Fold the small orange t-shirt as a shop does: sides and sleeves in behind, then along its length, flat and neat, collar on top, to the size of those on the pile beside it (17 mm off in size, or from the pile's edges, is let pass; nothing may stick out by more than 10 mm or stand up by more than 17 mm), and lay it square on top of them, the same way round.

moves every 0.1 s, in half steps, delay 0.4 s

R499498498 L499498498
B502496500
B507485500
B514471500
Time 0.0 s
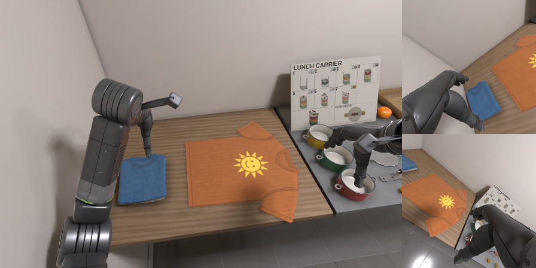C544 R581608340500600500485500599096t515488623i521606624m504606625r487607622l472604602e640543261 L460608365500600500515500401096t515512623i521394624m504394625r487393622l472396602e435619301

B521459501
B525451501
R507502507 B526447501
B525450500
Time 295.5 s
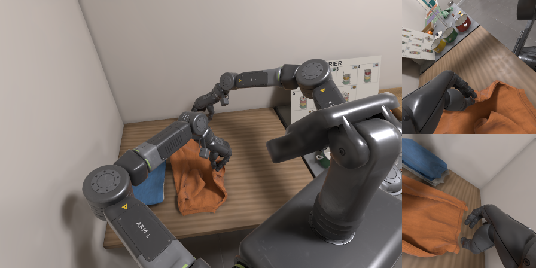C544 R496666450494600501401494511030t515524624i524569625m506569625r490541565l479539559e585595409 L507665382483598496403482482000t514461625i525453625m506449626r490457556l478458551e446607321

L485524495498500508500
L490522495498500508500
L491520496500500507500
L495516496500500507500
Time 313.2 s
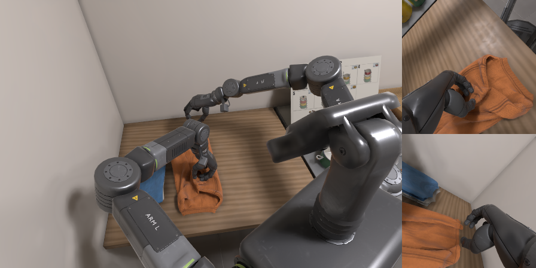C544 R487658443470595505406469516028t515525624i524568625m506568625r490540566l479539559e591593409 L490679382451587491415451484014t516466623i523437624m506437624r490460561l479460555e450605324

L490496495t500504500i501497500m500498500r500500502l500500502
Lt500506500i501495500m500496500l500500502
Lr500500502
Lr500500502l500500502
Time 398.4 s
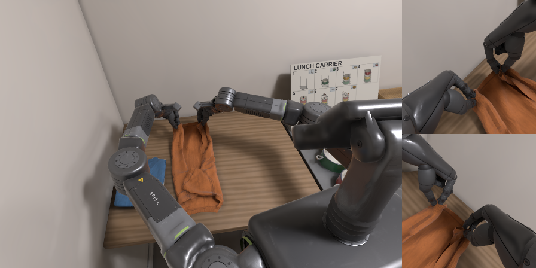C544 R496666445482598499461494592000t516543623i524555626m506552625r490543556l478542551e589622394 L467666444518598502478506403000t515466625i523451625m509449626r489457556l478458551e451615342

R505486490 L504484488
R503490493
hold
hold
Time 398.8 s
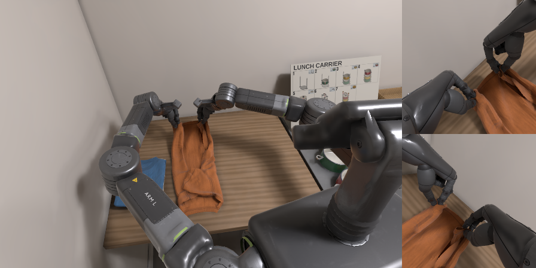C544 R496661442483598497460496591000t516543623i524555626m506552625r490543556l478542551e590619395 L467661440518598501479505402000t515466625i523451625m509449626r489457556l478458551e448611339

R503498498
hold
hold
hold
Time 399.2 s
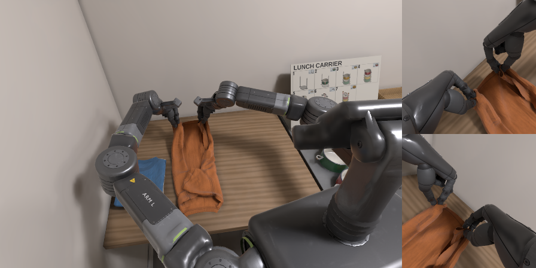C544 R497660441483598496459497591000t516543623i524555626m506552625r490543556l478542551e591619395 L467660439518598500480504402000t515466625i523451625m509449626r489457556l478458551e447610338

hold
B497501500
B488502500
B476505500
L503492489501500502500 B464507500
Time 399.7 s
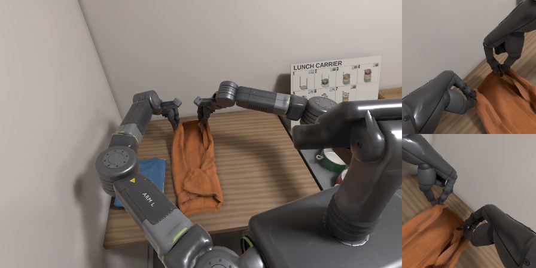C544 R497660441483598496459497591000t516543623i524555626m506552625r490543556l478542551e591619395 L467660439518598500479504402000t515466625i523451625m509449626r489457556l478458551e447610338

B454510500
L500494493 B445511500
B439512499
B436513499
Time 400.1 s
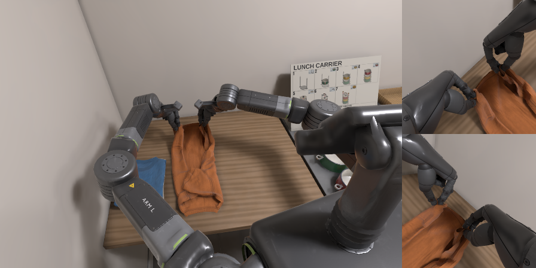C544 R498660436483598495459497591000t516543623i524555626m506552625r490543556l478542551e592619390 L468660433518598499479503402000t515466625i523451625m509449626r489457556l478458551e447610333

B434514499
B435513500
B437512500
B444511500
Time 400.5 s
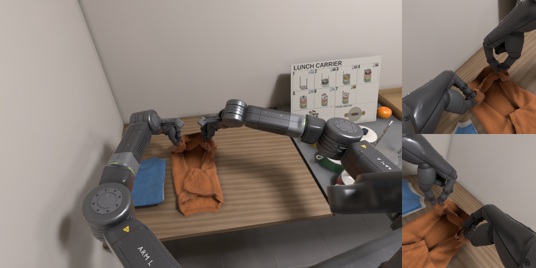C544 R501659411483598496459497591000t516543623i524555626m506552625r490543556l478542551e595619368 L471659408518598500479504402000t515466625i523451625m509449626r489457556l478458551e450609310

B451510500
B461508500
B471506500
B484503499
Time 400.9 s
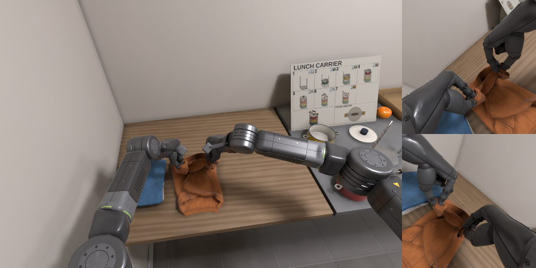C544 R505659383483598496459497591000t516543623i524555626m506552625r490543556l478542551e598619340 L475659381518598500479504402000t515466625i523451625m509449626r489457556l478458551e454610283

hold
hold
hold
hold
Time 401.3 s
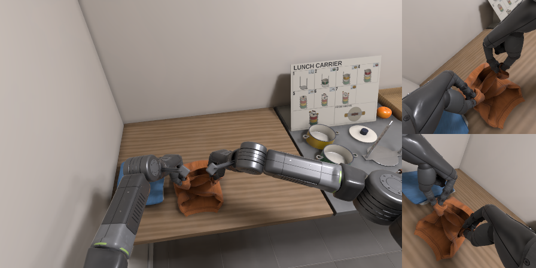C544 R506659369483598496459497591000t516543623i524555626m506552625r490543556l478542551e600619322 L477659366518598500479504402000t515466625i523451625m509449626r489457556l478458551e456610266

hold
L503494493
hold
hold
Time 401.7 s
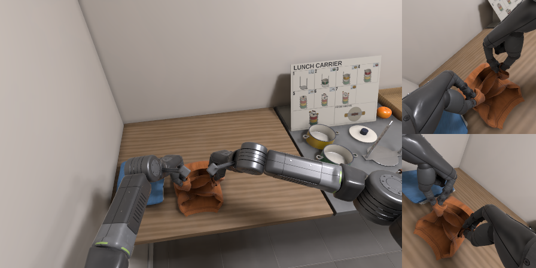C544 R507660369483598495460497591000t516543623i524555626m506552625r490543556l478542551e600619321 L477660366518598499479503402000t515466625i523451625m509449626r489457556l478458551e457610265

hold
hold
hold
hold
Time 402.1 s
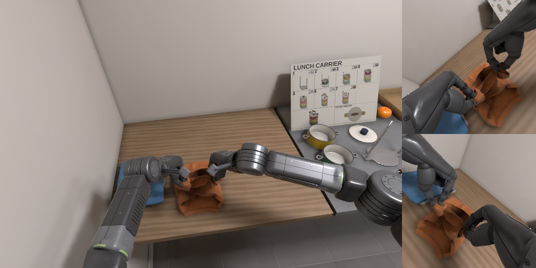C544 R507660368483598496460497591000t516543623i524555626m506552625r490543556l478542551e601619321 L477659365518598500479504402000t515466625i523451625m509449626r489457556l478458551e456610264

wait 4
R504500495 L503500493
R504504491 L503504489
R506510487499500498500 L502508485498500501500
R507512484 L504512483
R507516481499500498500 L503514482498500504500
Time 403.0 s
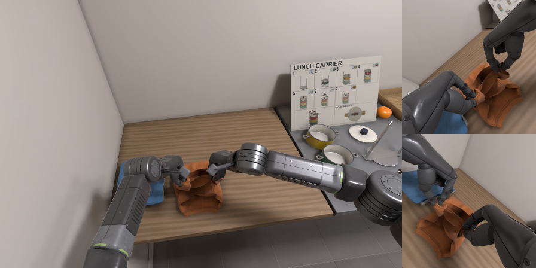C544 R507660368483598496460497591000t516543623i524555626m506552625r490543556l478542551e601619321 L477660366518598500479504402000t515466625i523451625m509449626r489457556l478458551e456610265

R507518481499500498500 L503518479498500504500
R507520481498500497500 L503518479498500504500
R507520484496500498500 L503520479497500502500
R506522482496500498500 L502522480497498502500
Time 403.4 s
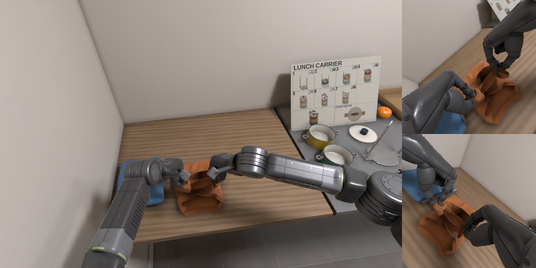C544 R507662366484599495460498591000t516543623i524555626m506552625r490543556l478542551e601620321 L478661363518598499479503402000t515466625i523451625m509449626r489457556l478458551e455610263

R507522484496500498500 L501522483495498503500
R507522484497500495500 L502522485
R506520487 L503520486495498503500
R505518490496500498500 L502518487
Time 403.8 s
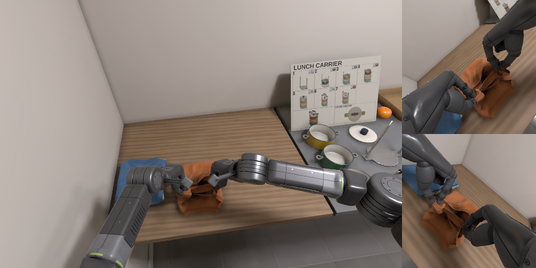C544 R508666363485599494459499591000t516543623i524555626m506552625r490543556l478542551e602622321 L478665360515599497479501402000t515466625i523451625m509449626r489457556l478458551e453610261

R505516492496500498500 L503516489497498502500
R504514495496500498500 L502514492497500502500
R503510493 L503510493497500502500
L502506496
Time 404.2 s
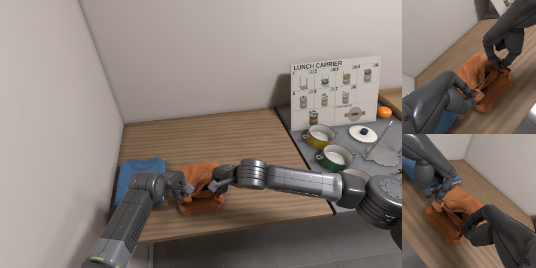C544 R509670360488599492460502591000t516543623i524555626m506552625r490543556l478542551e603624321 L478670357514599495480498402000t515466625i523451625m509449626r489457556l478458551e451611260

R503500498
hold
hold
hold
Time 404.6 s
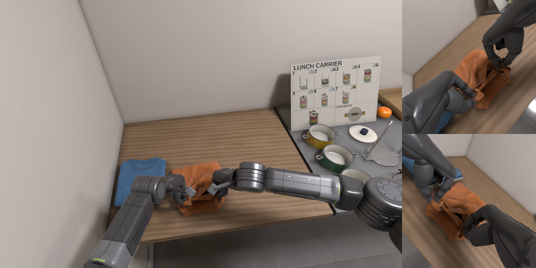C544 R510673359489599490460505591000t516543623i524555626m506552625r490543556l478542551e602625321 L478673355513599493481495402000t515466625i523451625m509449626r489457556l478458551e451612259

hold
hold
L502496499
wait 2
R501488502501500502500 L504488502503500501500
R499480506502498503500 L501478506504498500500e503492505
R496470509504498507500 L502468511506498499500e504486502
R496466512505498509500 L498466513508498497500
R493460516506498510500 L501460516511500498500
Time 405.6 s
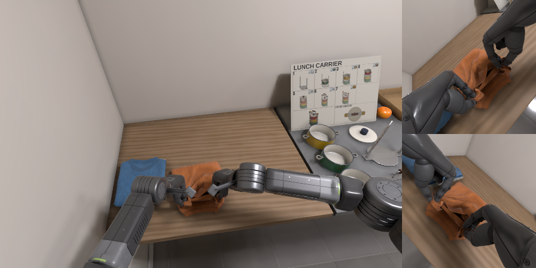C544 R510674359489599490460505591000t516543623i524555626m506552625r490543556l478542551e602625321 L477674355513599492481495402000t515466625i523451625m509449626r489457556l478458551e451612260

R491458520508496509500 L498456520511500498500
R490454522509496511500e501482502 L500452523512500497500
R490454525510496513500 L500452526514498496500
R489454528512496516500 L498452527517498494500
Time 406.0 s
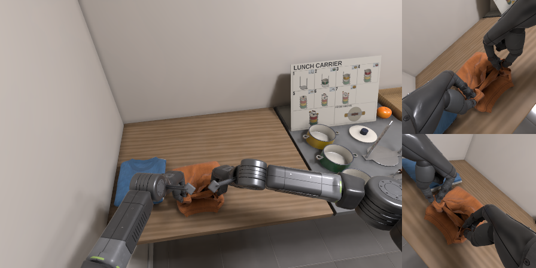C544 R509669361486599492459502591000t516543623i524555626m506552625r490543556l478542551e603624321 L477669357514599496482499402000t515466625i523451625m509449626r489457556l478458551e452610260

R488454531513494518500 L497454530518498496500
R488454533515494517500 L497456533520498495500
R487458536515494517500 L497458537521498496500
R485460537516492518500 L496460540523498495500
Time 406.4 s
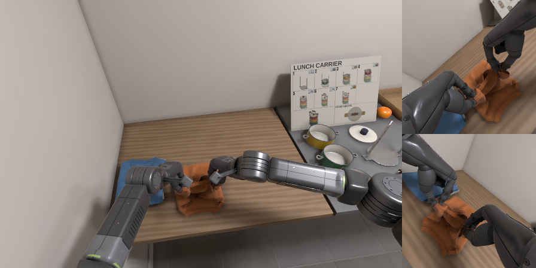C544 R506662365479598497456494590000t516543623i524555626m506552625r490543556l478542551e603621321 L477661362516599504482507402000t515466625i523451625m509449626r489457556l478458551e452609260

R484464538517492520500 L496462540525498494500
R485468540519492519500 L497466542525500494500e514514515
R488472541519494519500 L496470540525500494500
R491474539519496519500 L496476540525500494500
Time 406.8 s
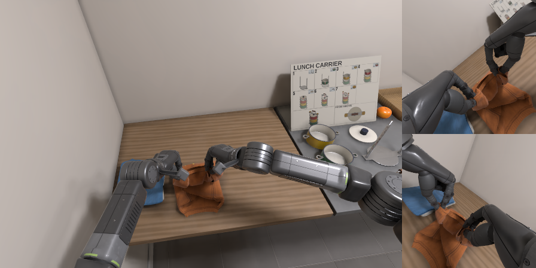C544 R503653372469595505454481587000t516543623i524555626m506552625r490543556l478542551e604620322 L476653369519597517484520403000t515466625i523451625m509449626r489457556l478458551e453610261

R493480537519496516500 L499482536523498495500
R492484533518498515500e491506496 L499486533523498495500
R494488532518498515500 L499488529521500496500
R496490528517500513500 L500490526520500497500
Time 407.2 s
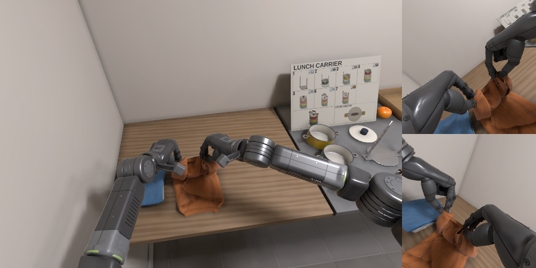C544 R499647380457589513453466582000t516543623i524555626m506552625r490543556l478542551e603622321 L475647378522592532485535408000t515465625i523451625m509449626r489457556l478458551e455612263

R499494524515500509500 L500492523518500498500
R498494520514500508500 L501494521515500498500
R500496514511500507500 L500496514513500499500
R500498507 L500496507
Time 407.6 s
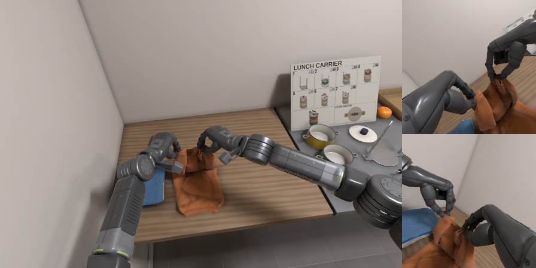C544 R496644388448582522456452576000t516543623i524555626m506552625r490543556l478542551e602623321 L474644386525586545487549414000t515465625i523451625m509449626r489457556l478458551e457617266

hold
R503496498
hold
L503496498
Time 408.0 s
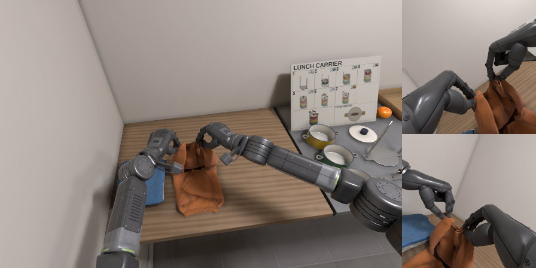C544 R496643393444577530459443571000t516543623i524555626m506552625r490543556l478542551e601626320 L473643390526581553487557419000t515465625i523451625m509449626r489457556l478458551e460622268

hold
hold
hold
hold
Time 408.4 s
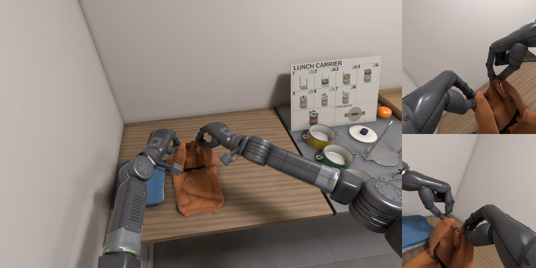C544 R495643393443576530459442570000t516543623i524555626m506552625r490543556l478542551e600626320 L473643391526580554487559420000t515465625i523451625m509449626r489457556l478458551e461623268

hold
R501492502 L502494499
R500486504 L502490503
R499480510 L503486508
R500480512 L502484511
R498478513 L502484511
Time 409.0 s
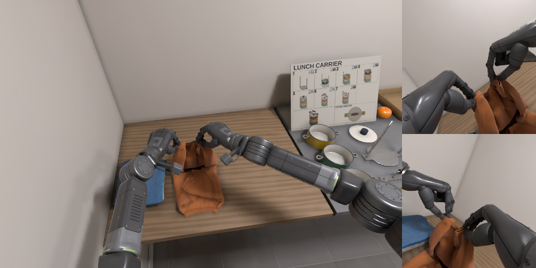C544 R496643393443576530459442570000t516543623i524555626m506552625r490543556l478542551e600626320 L473643391526580554487559420000t515465625i523451625m509449626r489457556l478458551e461623268

R497478511 L502486511
R499480510 L503486508
R501484506 L503488505
R502488503
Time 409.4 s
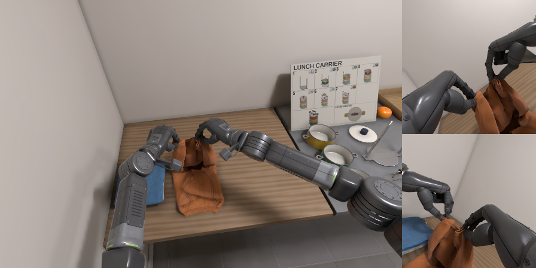C544 R495640396443576530459442570000t516543623i524555626m506552625r490543556l478542551e598623320 L473641393526580554487559420000t515465625i523451625m509449626r489457556l478458551e463622270

hold
hold
hold
hold
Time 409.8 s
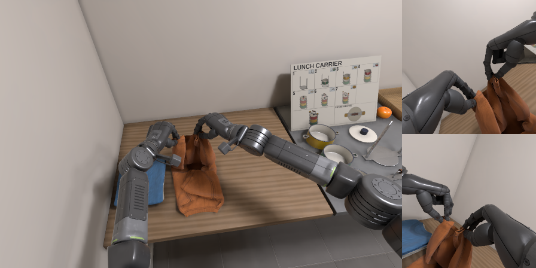C544 R494637398443576530459442570000t516543623i524555626m506552625r490543556l478542551e595620320 L473639395526580554487559420000t515465625i523451625m509449626r489457556l478458551e467620273

hold
R503498493
R505498492 L501496494
hold
hold
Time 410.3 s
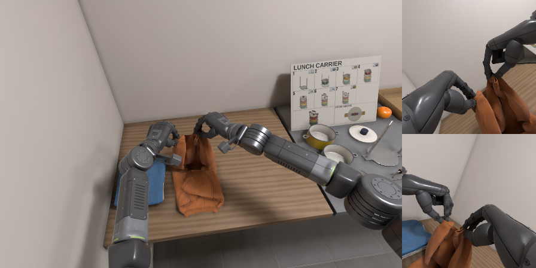C544 R494637398443576530459442570000t516543623i524555626m506552625r490543556l478542551e595620319 L473639395526580554487559420000t515465625i523451625m509449626r489457556l478458551e467620274

hold
hold
hold
hold
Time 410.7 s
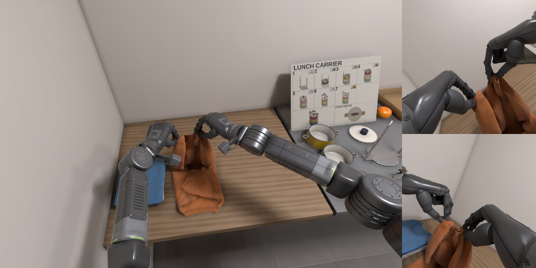C544 R494637398443576530459442570000t516543623i524555626m506552625r490543556l478542551e595620320 L472639395526580554487559420000t515465625i523451625m509449626r489457556l478458551e467620273

hold
R503500489499500498500 L505498490497500499500
R504502483496500498500 L507500484493502500500
R506506475492500495500 L507502477491502501500
R506508472490500495500 L506504472489502502500
R508512467489500493500 L506508468487502501500
R507514465489500493500e514496503 L507510465485502502500
R507518463486500492500 L507514463482502502500
R506520461486500492500 L507516463482502502500e481480484
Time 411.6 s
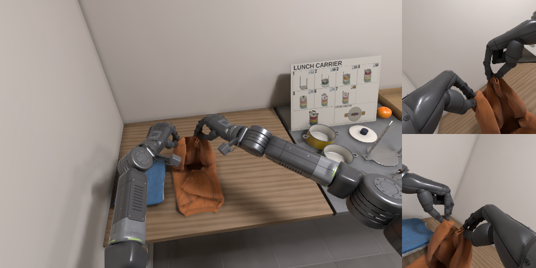C544 R495638396444578528458444572000t516543623i524555626m506552625r490543556l478542551e597620320 L473639393526582551487556418000t515465625i523451625m509449626r489457556l478458551e465619272

R509524457483500492500 L508520460480502503500e482480485
R509526457482500490500 L508522460480502503500
R509528457482500490500 L509524457479502504500
R509530457481500488500 L509528457478502502500
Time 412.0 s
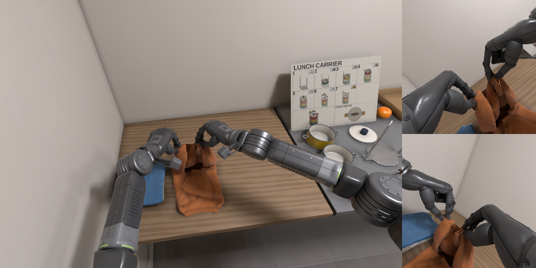C544 R496641389448582522456452576000t516543623i524555626m506552625r490543556l478542551e600620321 L474642387526586543486548413000t515465625i523451625m509449626r489457556l478458551e460618268

R509534457482500490500 L509530457479502504500
R508534460482500490500 L508534460480502503500
R506538461482500490500 L509536461480504503500
R507538465483500492500 L507538465482502502500
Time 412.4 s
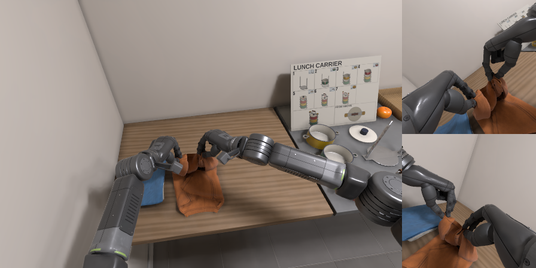C544 R497647381453588513454463581000t516543623i524555626m506552625r490543556l478542551e602620321 L475647379525592531484536408000t515465625i523451625m509449626r489457556l478458551e456614264

R505540466486498492500e497508499 L508540467482502502500
R508540471486498492500 L505540471485502502500
R508538474489500493500 L508536474487502501500
R507536477490500495500 L505536478487502501500
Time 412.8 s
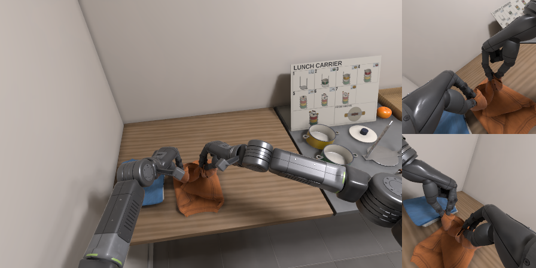C544 R498653375459591504452475584000t516543623i524555626m506552625r490543556l478542551e603622321 L476653372524595520483525405000t515465625i523451625m509449626r489457556l478458551e453613262

R505534481491500494500 L506534482488502500500e506506506
R505530485492500495500 L505530485491502501500
R504528488493500497500 L504524488494502501500
R505522490494500499500 L504518491496502500500
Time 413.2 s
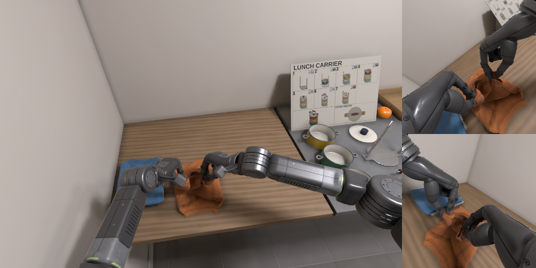C544 R500662368464593494450487586000t516543623i524555626m506552625r490543556l478542551e603624321 L477662365523597508481513403000t515466625i523451625m509449626r489457556l478458551e452615261

R505512492 L503512493
hold
hold
hold
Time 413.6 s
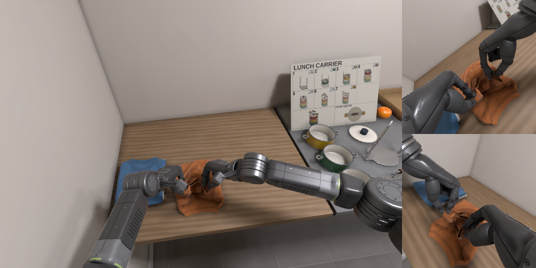C544 R500669365467594489450493586000t516543623i524555626m506552625r490543556l478542551e603627321 L477668362523597502480507402000t515466625i523451625m509449626r489457556l478458551e452616261

hold
hold
R501496502
L503496501
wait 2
L503498498
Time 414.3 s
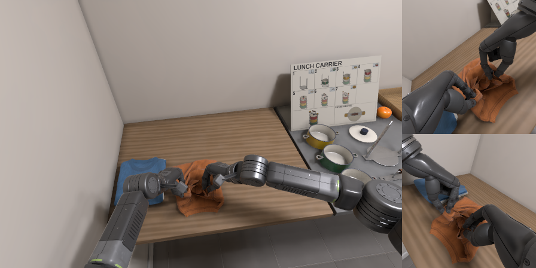C544 R500670364468594487450494586000t516543623i524555626m506552625r490543556l478542551e603628321 L477670362523597501479506402000t515466625i523451625m509449626r489457556l478458551e452617261

hold
R503498498502500499500
R508498497502502496500 L502498496499498503500
R513496499502504492500 L501498494500498507500
R518496496503504489500 L502498492499498510500
R522498494505504485500 L501500490497498511500
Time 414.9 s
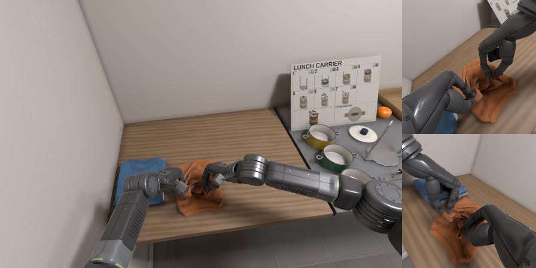C544 R500670364468594487450494586000t516543623i524555626m506552625r490543556l478542551e603628321 L477670362524597501479506402000t515466625i523451625m509449626r489457556l478458551e453617261

R524502492505506485500 L501502490497498511500
R523502495504508483500 L504504491497498511500
R520504495503508486500 L504508491
R516506495503508486500 L503510493498498504500
